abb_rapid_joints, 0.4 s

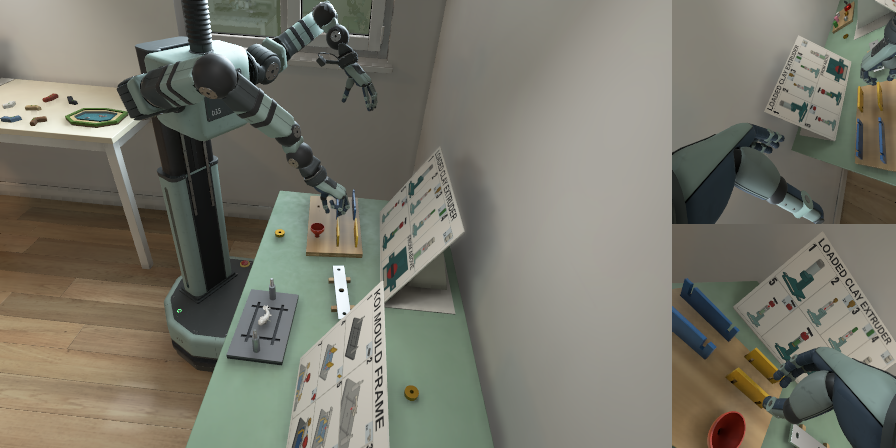R joints 117 1 41 99 22 14 -25, 518 31 116, 0 1 -100, 86 52 1, 22, tips 13 22 104, 20 57 105, 5 57 105, -9 34 56. L joints 167 69 48 135 77 -6 -28, 400 299 330, 0 0 -100, -100 0 0, 81, tips 13 10 103, 18 -89 104, 3 -89 105, -11 -90 102. Torso joints 766. Base. Camera 1057 -772 792, -44 67 -60, 81 58 6
T_ROB_R: MoveAbsJ [116.6,1.4,40.6,99.2,22.3,14.3,-25.5], vmax, fine, tool0;
T_ROB_R: g_MoveTo 21.9;
T_ROB_R: Set_thumb [12.7,22.3,104.5];
T_ROB_R: Set_index [19.8,56.8,105.3];
T_ROB_R: Set_middle [5.4,56.8,105.2];
T_ROB_R: Set_ring [-8.8,34.0,55.5];
T_ROB_L: MoveAbsJ [166.6,68.7,47.7,134.8,77.3,-6.1,-28.4], vmax, fine, tool0;
T_ROB_L: g_MoveTo 80.6;
T_ROB_L: Set_thumb [12.6,10.3,103.3];
T_ROB_L: Set_index [17.7,-89.0,104.3];
T_ROB_L: Set_middle [3.3,-89.5,105.3];
T_ROB_L: Set_ring [-10.6,-90.1,102.1];
Set_torso [765.7];
Set_base [0.0,0.0,0.0];

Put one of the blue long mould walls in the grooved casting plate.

T_ROB_R: MoveAbsJ [113.4,-13.3,47.7,87.6,29.6,10.8,-18.9], vmax, fine, tool0;
T_ROB_R: Set_thumb [12.8,22.2,104.5];
T_ROB_R: Set_index [19.8,56.7,105.3];
T_ROB_R: Set_ring [-8.8,34.0,55.6];
T_ROB_L: MoveAbsJ [166.5,68.7,47.7,135.0,77.2,-5.9,-28.2], vmax, fine, tool0;
Set_torso [767.0];
Set_base [0.1,0.1,0.0];
